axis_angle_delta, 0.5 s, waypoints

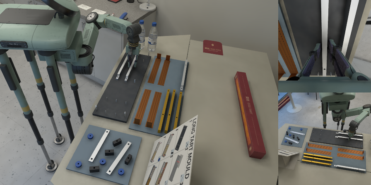R 528 106 43, 0 0 -100, -97 26 0, 24. Base. Camera 509 -1084 933, 5 72 -69, 100 -1 5

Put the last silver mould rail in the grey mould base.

position: 1.7 -0.3 4.3; rotation: -0.83 0.56 0.05 0.1
base: 0.0 0.0 0.0
